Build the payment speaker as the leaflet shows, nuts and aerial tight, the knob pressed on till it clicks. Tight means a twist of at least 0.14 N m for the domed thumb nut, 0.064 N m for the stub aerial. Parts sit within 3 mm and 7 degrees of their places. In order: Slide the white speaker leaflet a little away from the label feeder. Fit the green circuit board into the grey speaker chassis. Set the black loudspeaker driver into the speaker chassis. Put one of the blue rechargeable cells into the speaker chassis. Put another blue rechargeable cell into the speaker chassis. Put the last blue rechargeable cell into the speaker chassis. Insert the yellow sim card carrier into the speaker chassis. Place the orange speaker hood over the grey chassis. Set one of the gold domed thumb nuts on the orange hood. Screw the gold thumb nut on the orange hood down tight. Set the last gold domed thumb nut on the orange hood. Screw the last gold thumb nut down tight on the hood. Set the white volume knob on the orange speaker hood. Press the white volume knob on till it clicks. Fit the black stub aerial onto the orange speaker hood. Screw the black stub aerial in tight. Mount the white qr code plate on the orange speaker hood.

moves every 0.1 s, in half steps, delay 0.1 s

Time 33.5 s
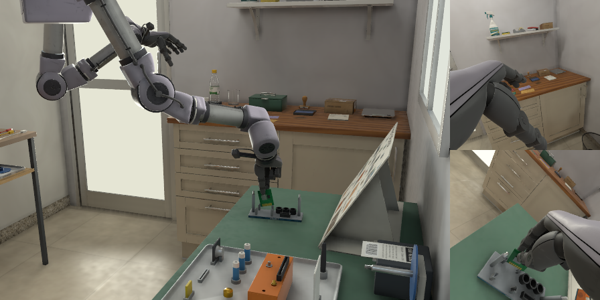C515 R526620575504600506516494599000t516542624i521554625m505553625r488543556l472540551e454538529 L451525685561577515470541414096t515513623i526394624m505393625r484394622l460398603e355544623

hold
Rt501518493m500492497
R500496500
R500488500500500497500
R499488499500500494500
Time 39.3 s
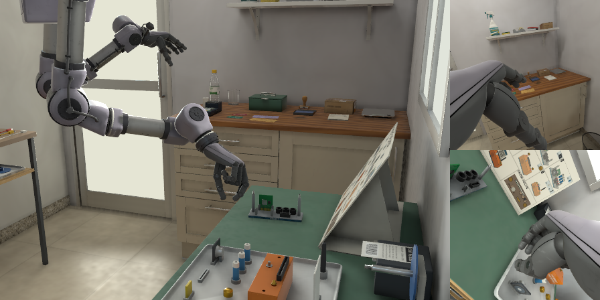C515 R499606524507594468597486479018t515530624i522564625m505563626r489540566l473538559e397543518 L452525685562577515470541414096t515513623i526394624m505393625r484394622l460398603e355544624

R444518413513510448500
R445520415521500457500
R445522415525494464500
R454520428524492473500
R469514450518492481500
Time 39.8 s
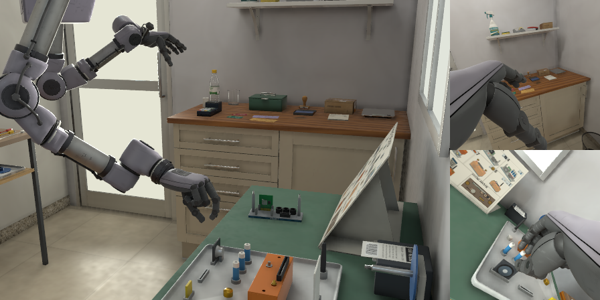C515 R486611502542589484585455472018t515530624i522564625m505563626r489540566l473538559e385533487 L451525684562577515470541414096t515513623i526394624m505393625r484394622l460398603e355544624

R484506474510496491500
hold
hold
hold
R507478496500504503500
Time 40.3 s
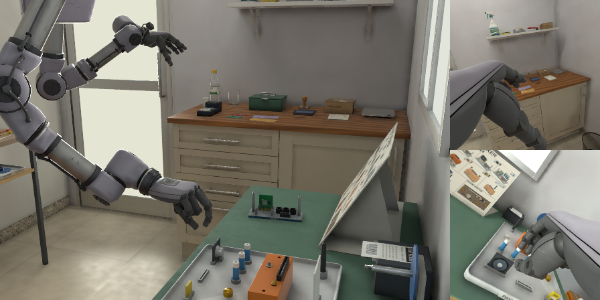C515 R484611499546588489584453472018t515530624i522564625m505563626r489540566l473538559e385531482 L452525685562577515470541414096t515513623i526394624m505393625r484394622l460398603e355544623

R516464494501508510500
R532488488500512527500
R545524487503514543500
R545544502513504550500
R534550517520492549500
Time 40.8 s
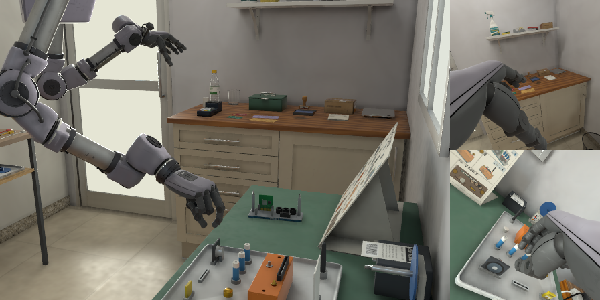C515 R492613497518598491591480464018t515530624i522564625m505563626r489540566l473538559e391535486 L452525685562577515470541414096t515513623i526394624m505393625r484394622l460398603e355544623

R522546518517490533500
R511538515510492520500t500502500i500498500m500498500
R501534507t500505500i500495500m500494500
R501532501t500505500
R500520500t500505500i500495500m500494500
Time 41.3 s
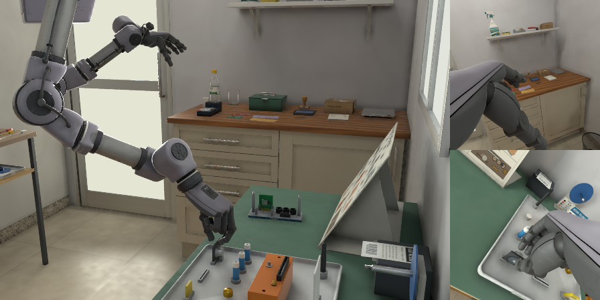C515 R494623500500600500595500469010t515534624i522560625m505558626r489540566l473538559e400539489 L452525685562577515470541414096t515513623i526394624m505393625r484394622l460398603e355544623

Rt500504500i500495500m500494500
Rt500504500i499495500m500494500
Rt500499500i499494500m500500499
Rt501504499i500498499m500496498
Rt501508497i500498498m500495497r500500499l500500499
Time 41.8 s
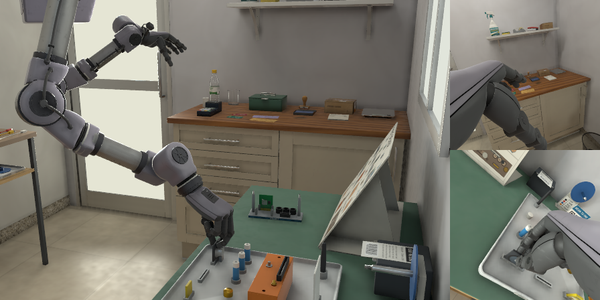C515 R494624500500600500595499468003t515536625i521553626m505554625r489540566l473538559e400539490 L452525685562577515470541414096t515513623i526394624m505393625r484394622l460398603e355544623

Rt501510497i500498498m500494498r500500497l500500498
Rt501508498m500495498l500500497
Rr500500498
Rr500500499
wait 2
R501472504500498500500
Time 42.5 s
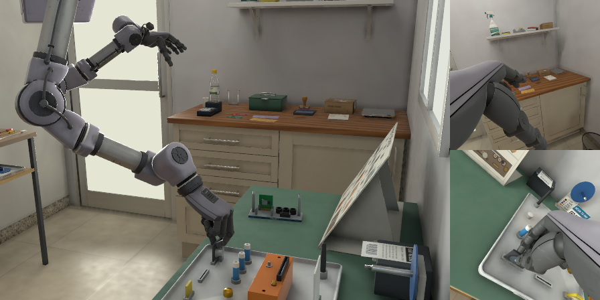C515 R494624500501600500595499468001t515538624i521553624m505553625r489540562l473538556e400539490 L452525684562577515470541414096t515513623i526394624m505393625r484394622l460398603e355544623

R506446513500492500500
R523446547494474500500t500508497m500495498r500500499l500501499
R540460583489454497500t500509497i500496499m500495498
R551470607490440495500t500510497i500495499r500501498l500501499
R554476610492430497500t501511496m500494497l500500499
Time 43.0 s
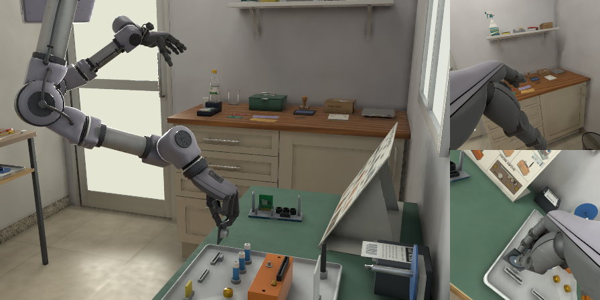C515 R500613513503600495600497493000t515538624i521554625m505552625r489540562l473539556e401541496 L452525685562577515470541414096t515513623i526394624m505393625r484394622l460398603e355544623

R552482606494426497500t501513496i499494498m500493497r500501498l500500499
R550488600497426494500t501514495i499493497m500493496l500500498
R546496593499426487500
R543500590501426483500t501516494i499492497m500492496r500500499l500501499
R542504589502426487500t501517494r500500498l500501499
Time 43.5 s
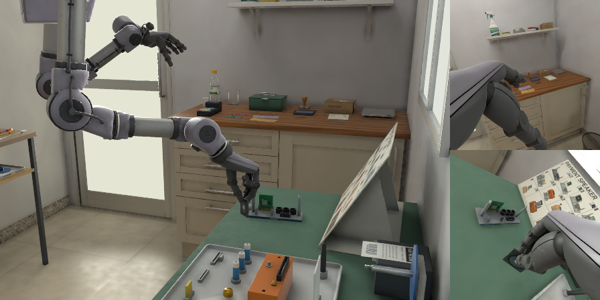C515 R514610541514599495581491558000t515538624i521553625m505552625r488542559l473539553e414545508 L452525685562577515470541414096t515513623i526394624m505393625r484394622l460398603e355544623

R545506589503426494500t502518493i499491497m500491496r500501498
R548510586500426506500t502519492i499491496m500490495l500500499
R545512580498430513500
R534520558499450511500t502521492i499490496m500490494r500500499l500501499
R516530526500476508500
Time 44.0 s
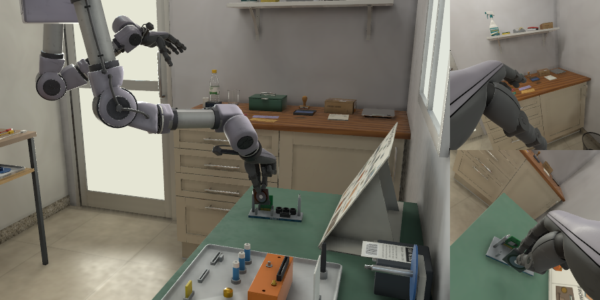C515 R526612565513599506529491595000t515539624i521553625m505552625r488543557l472539552e442543518 L452525685562577515470541414096t515513623i526394624m505393625r484394622l460398603e355544623

R501528507500490506500
hold
hold
R499500499
hold
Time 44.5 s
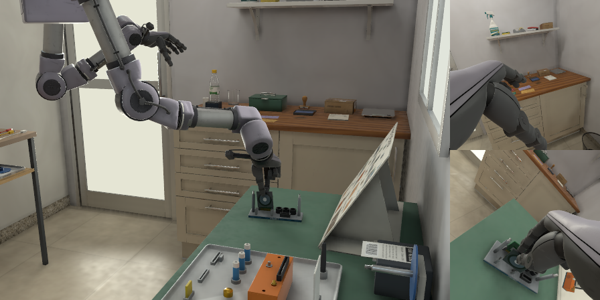C515 R526616566510599506522492597000t515539624i521553625m505552625r488542556l472540552e446542520 L452525685562577515470541414096t515513623i526394624m505393625r484394622l460398603e355544623

hold
R499500499503494500500
R497502497510482502500
R497502497511482503500
R500504497507490502500
R499510501
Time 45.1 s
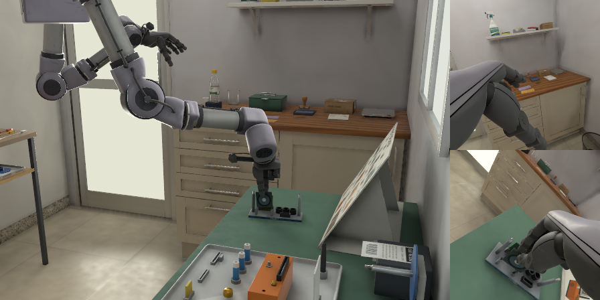C515 R525617566508599513512486598000t515539624i521553625m505552625r488542556l472540552e450541518 L452525684562577515470541414096t515513623i526394624m505393625r484394622l460398603e355544623

R500512500
R500508500
R497506500500500503500
R499506501501500504500
R504506499501500507500
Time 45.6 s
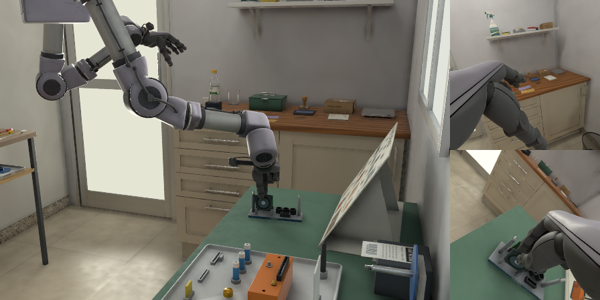C515 R525619566506599514512486598000t515539624i521553625m505552625r488542556l472540552e452540519 L452525685562577515470541414096t515513623i526394624m505393625r484394622l460398603e355544623

R506508497501500510500
R509508498502500511500
R507508499502500509500
R501510499
R497512500
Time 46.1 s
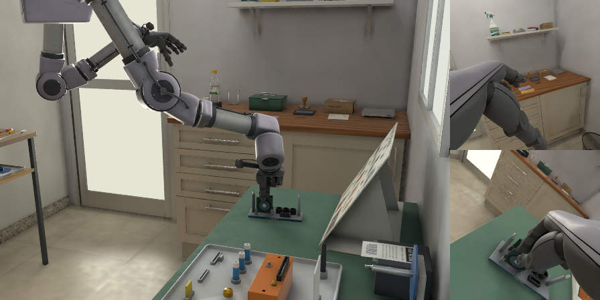C515 R526622566498599515513485598000t515539624i521553625m505552625r488542556l472540552e459537521 L452525685562577515470541414096t515513623i526394624m505393625r484394622l460398603e355544623

R500510500
R503508500
R500504500
R500500500
hold
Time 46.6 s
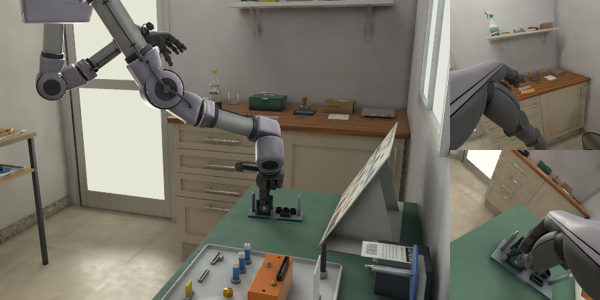C515 R526623566499599515513485598000t515539624i521553625m505552625r488542556l472540552e461536522 L452525685562577515470541414096t515513623i526394624m505393625r484394622l460398603e355544623

R500500500
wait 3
Rt502519492r500501499l500500499
Rt501509497i500495498m500495498
Rt500499500i500501500m500500501r500499500l500500501
Rm500501500r500499501l500500501
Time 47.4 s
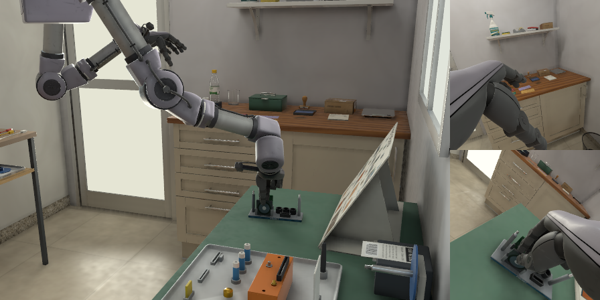C515 R526623566499599515513485598000t515538624i521554625m505552626r488543556l472540551e461536522 L452525685562577515470541414096t515513623i526394624m505393625r484394622l460398603e355544623

Ri500501500
Rt500500499i500501500m500501499
Rt500499500i500501500m500502500
Rt500495500i501505500m500506500r500500501
R500500500t500494500m500507500r500499505l500498503
Rt500497500r500499505l501498505
Rt500501500i500501500m500501500r500499506l501498506
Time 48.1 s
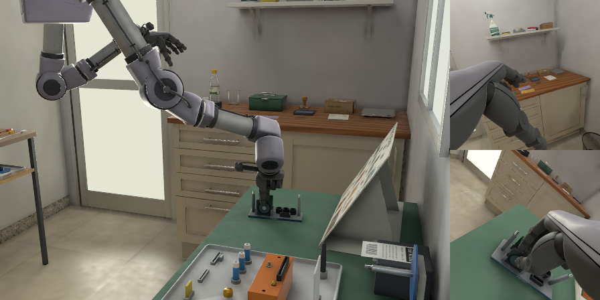C515 R526623566499599515513485598013t515532624i522560625m505560625r488541560l473539554e461536522 L452525685562577515470541414096t515513623i526394624m505393625r484394622l460398603e355544623

R497484494500502497500t500499500i500503500m500503500r500499505
R496456487502502493500t500495500i501506500m500506500l500499503
R487448455502506482500
R477454418505514466500
R466464391505518458500
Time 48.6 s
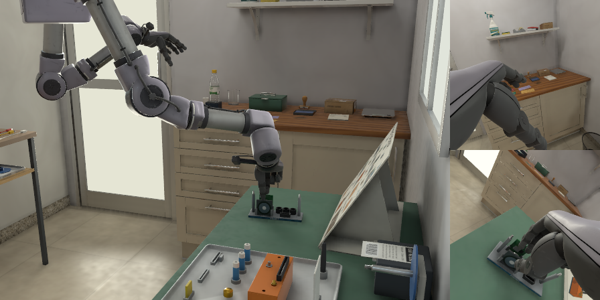C515 R525615560509598516515483597023t515528624i522566626m505566625r489540565l473537559e444542507 L452525685562577515470541414096t515513623i526394624m505393625r484394622l460398603e355544624

R464466379504520456500
R465468378498522462500
R465472375493522471500
R470480377491522484500
R473484371489524499500
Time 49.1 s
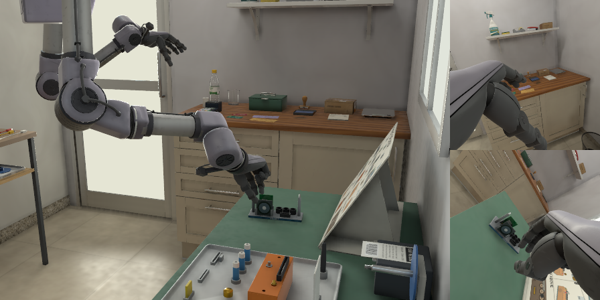C515 R517606527543590509527478594024t515528624i522566626m505567625r489540566l473537560e420535474 L452525685562577515470541414096t515513623i526394624m505393625r484394622l460398603e355544624

R477492373490524519500
R479500379492520539500
R487512402495516542500
R493530439497510527500
R496534477499504511500
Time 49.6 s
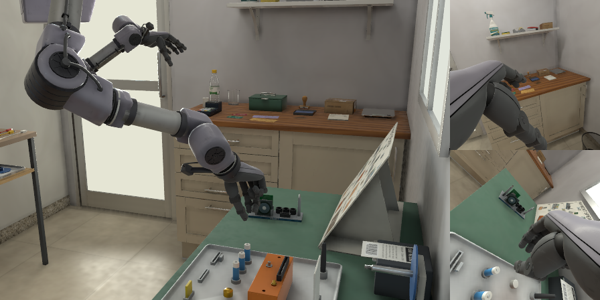C515 R512606496520598496547494588024t515528624i522566626m505567625r489540566l473537560e425521456 L452525684562577515470541414096t515513623i526394624m505393625r484394622l460398603e355544624

R497520497
hold
hold
hold
R503522503503500516500
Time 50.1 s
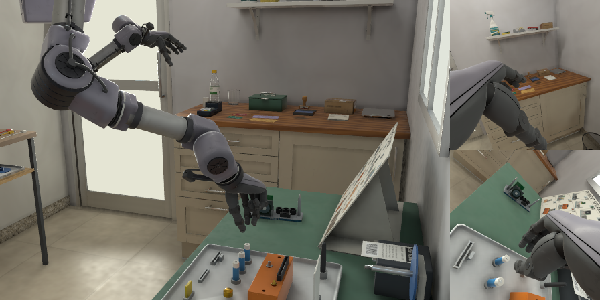C515 R511610495517598496548495588024t515528624i522566626m505567625r489540566l473537560e425523458 L452525685562577515470541414096t515513623i526394624m505393625r484394622l460398603e355544623

R505542506506500527500
R508542509506500524500
R503534506505500517500
R500530503
R501528501t500502500i500498500m500498500
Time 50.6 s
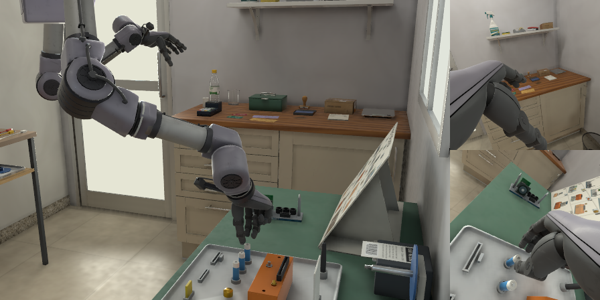C515 R511620496500600500548500588024t515528624i522566626m505567625r489540566l473537560e434529467 L452525684562577515470541414096t515513623i526394624m505393625r484394622l460398603e355544623

R500528500t500506500i499494500m500495500
R500526500m500495500
R500516500t500505500i499494500m500495500
Rt500504500i499494500m500495500
Rt500504500i499494500m500495500
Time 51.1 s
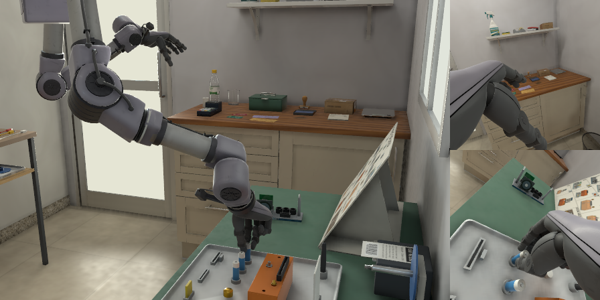C515 R511626497500600500548500588010t515534624i521558626m505560626r489540566l473537560e436532471 L452525685562577515470541414096t515513623i526394624m505393625r484394622l460398603e355544623

Rt500499500i499493500m500494500
Rt500504499i500497499m500498499
Rt501510497i500496498m500497498r500500499l500501498
R500496500t502517494i500496497m500496497r500500497l500500497
R503472503i500494498m500494497
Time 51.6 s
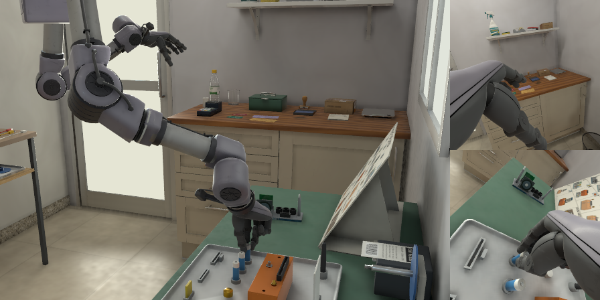C515 R511625496500600500548500588006t515536624i521555626m505558626r489540564l473538558e435531471 L452525685562577515470541414096t515513623i526394624m505393625r484394622l460398603e355544623

R507450510500502494500t502515495i499493497m500492496r500500497l500500498
R518450541503502476500t501513496i499492497r500500497l500500498
R531460577506500459500l500500498
R540474598511500455500r500500497l500500498
R548480607514502458500
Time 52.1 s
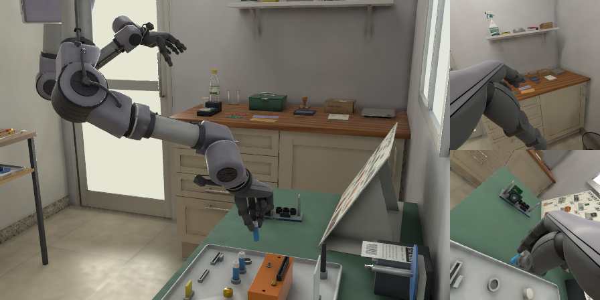C515 R518614511524597504547484587006t515536624i521555625m505558625r489540560l473537555e427533471 L452525685562577515470541414096t515513623i526394624m505393625r484394622l460398603e355544623

R552486606516502470500r500501497l500501498
R555490606518500481500
R557496605517498492500
R557500608517498501500r500501499l500501498
R555504606512500511500
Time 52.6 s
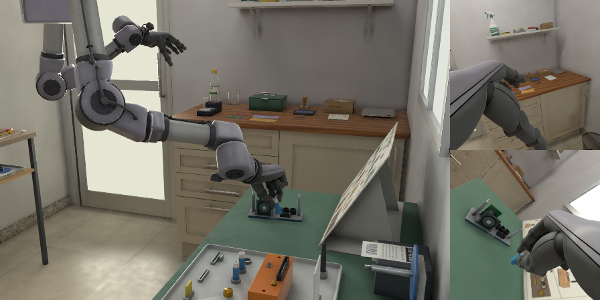C515 R534612541538591519544464583006t515536624i521555625m505558625r488542557l473539552e436541493 L452525685562577515470541414096t515513623i526394624m505393625r484394622l460398603e355544623

R558506606509502522500
R558510604503502533500
R555514593498502537500
R536524564497502527500
R517532531498500513500
